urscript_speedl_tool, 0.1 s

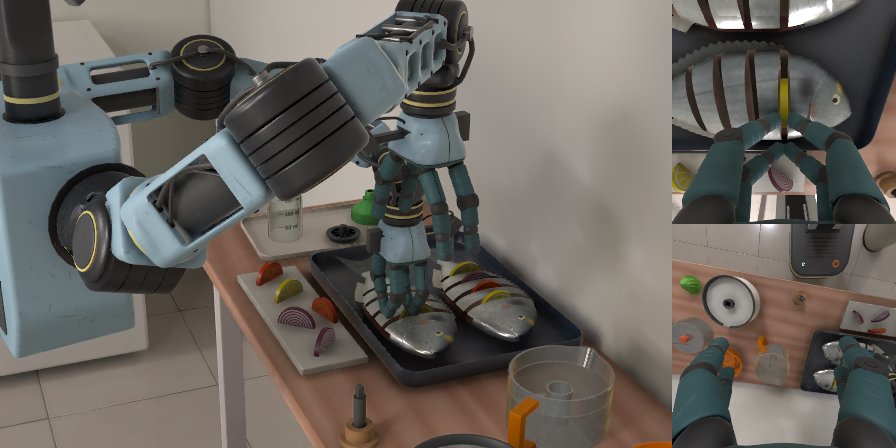R 96 506 1146, 0 100 0, -51 0 86, 112, tips 19 -66 131, 19 66 131, -19 66 131, -19 -66 131. L 87 746 1407, 0 100 0, 34 0 -94, 3, tips 19 10 131, 19 -9 131, -19 -6 130, -19 6 130. Base. Camera 808, 0 40 91, 100 0 0

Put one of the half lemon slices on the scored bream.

speedl(in_tool([0.000, 0.000, 0.000, 0.00, 0.00, 0.00]), a=5) # right
rq_move(0) # right
set_thumb([0.000, 0.000, 0.000]) # right
set_index([0.000, 0.000, 0.000]) # right
set_middle([0.000, 0.000, 0.000]) # right
set_ring([0.000, 0.000, 0.000]) # right
speedl(in_tool([0.000, 0.000, 0.000, 0.00, 0.00, 0.00]), a=5) # left
rq_move(245) # left
set_thumb([0.000, 0.026, 0.005]) # left
set_index([0.000, -0.032, 0.006]) # left
set_middle([0.000, -0.026, 0.006]) # left
set_ring([0.000, 0.026, 0.006]) # left
set_base([0.000, 0.000, 0.00])
